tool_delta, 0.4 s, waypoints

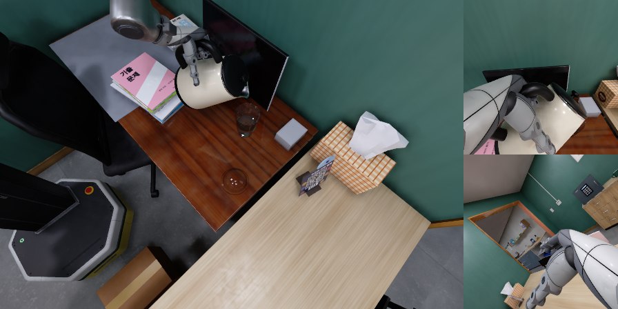R -442 405 -401, 66 5 75, 75 -11 -65, 104, tips 9 -10 133, 25 112 135, 7 113 135, -11 113 131. L -59 482 481, 40 88 -26, -49 -3 -87, 39, tips 9 10 133, 22 -47 71, 4 -43 67, -11 -41 63. Camera 780, 1 92 39, 100 -1 0

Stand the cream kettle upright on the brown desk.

R500500499500500500500 L473504469502533501504t500500500i500497498m500496498r500500497
